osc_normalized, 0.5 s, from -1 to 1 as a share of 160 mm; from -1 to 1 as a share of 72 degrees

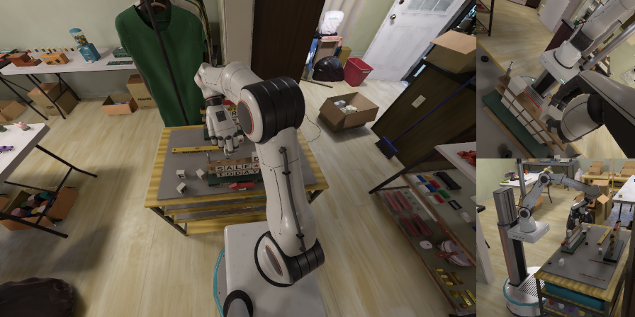R 497 140 248, -3 0 -100, -96 -27 3, 21, tips 21 46 176, 33 89 178, 9 88 177, -14 60 80, -31 59 72. Base. Head -6 53. Camera 15 150 798, 60 -7 -80, -11 -99 0

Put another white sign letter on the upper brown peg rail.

[-0.082, -0.228, -0.115, -0.009, -0.004, -0.172, 0.90, 0.000, 0.000, 0.000, 0.000, 0.000, 0.000, 0.000, 0.000, 0.000, 0.000, 0.000, 0.000, 0.000, 0.000, 0.000, 0.000, 0.000, 0.000, 0.000, 0.000]
